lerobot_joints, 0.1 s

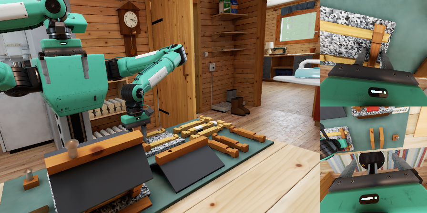R joints 121 36 -93 108 -61 97 -107, 485 -126 1102, 0 0 -100, 0 -100 0, 110. L joints 101 28 -113 108 93 -70 72, 528 88 808, 0 0 -100, -8 -100 -1, 46. Torso joints 519. Camera 1182 -295 1151, -76 60 -26, 63 77 -8
{"right_j1.pos": 121.3, "right_j2.pos": 36.2, "right_j3.pos": -92.6, "right_j4.pos": 107.8, "right_j5.pos": -61.1, "right_j6.pos": 97.3, "right_j7.pos": -107.1, "right_grip.pos": 100, "left_j1.pos": 100.8, "left_j2.pos": 28.1, "left_j3.pos": -113.1, "left_j4.pos": 107.9, "left_j5.pos": 93.4, "left_j6.pos": -70.3, "left_j7.pos": 72.5, "left_grip.pos": 42, "t1.pos": 519.5}

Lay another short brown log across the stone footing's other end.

{"right_j1.pos": 121.3, "right_j2.pos": 36.2, "right_j3.pos": -92.6, "right_j4.pos": 107.8, "right_j5.pos": -61.1, "right_j6.pos": 97.3, "right_j7.pos": -107.1, "right_grip.pos": 100, "left_j1.pos": 102.3, "left_j2.pos": 28.7, "left_j3.pos": -111.8, "left_j4.pos": 108.1, "left_j5.pos": 95.1, "left_j6.pos": -71.9, "left_j7.pos": 71.8, "left_grip.pos": 42, "t1.pos": 519.5}
